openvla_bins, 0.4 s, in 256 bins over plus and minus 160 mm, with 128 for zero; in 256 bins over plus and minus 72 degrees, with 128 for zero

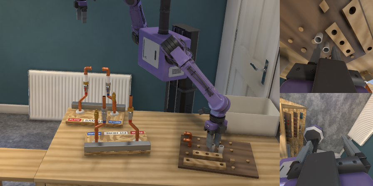R -376 -476 2151, -4 91 41, -46 -38 80, 94. L 336 235 1534, -5 91 41, -86 17 -48, 35. Base. Camera 878, 4 -91 -41

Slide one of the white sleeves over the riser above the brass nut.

128 128 128 128 128 128 255 128 131 129 128 128 128 96 128 128 128
